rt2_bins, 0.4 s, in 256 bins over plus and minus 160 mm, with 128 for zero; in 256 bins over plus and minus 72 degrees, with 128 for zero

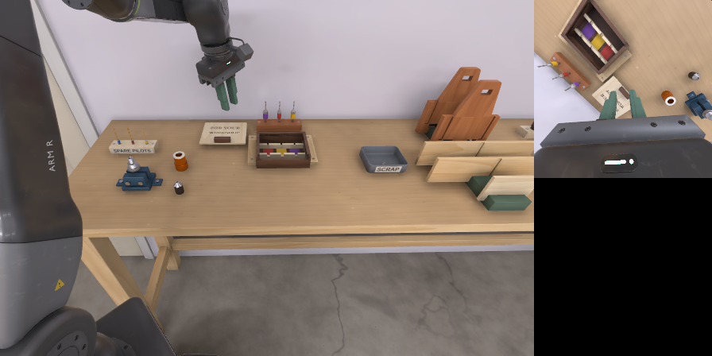R 354 -516 1032, 0 -14 -99, -20 97 -14, 22. Base. Camera -192 -136 1362, 54 -51 -67, -68 -73 1

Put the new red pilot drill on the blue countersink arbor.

0 193 187 128 133 130 154 204 128 128 128
